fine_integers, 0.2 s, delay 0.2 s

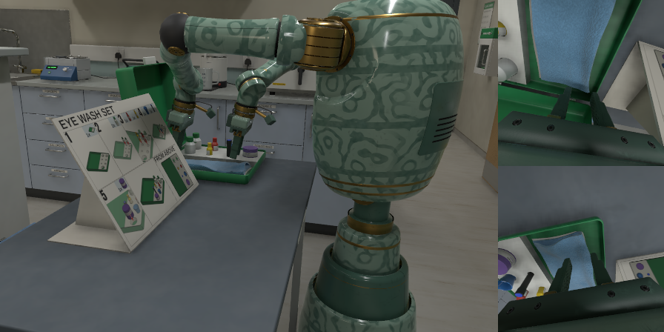R 387 163 906, 17 10 -98, -55 83 -1, 36. L 542 271 907, 17 12 -98, -56 83 0, 36. Base. Camera -502 1025 1249, 66 -69 -30, -71 -70 3
38666,16263,90607,-8508,28212,740,3579,54245,27101,90744,-8647,28168,918,3590,0,0,0

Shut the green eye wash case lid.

38630,16309,93225,-8498,28232,763,3579,54199,27120,93255,-8661,28198,961,3590,-2,-2,0
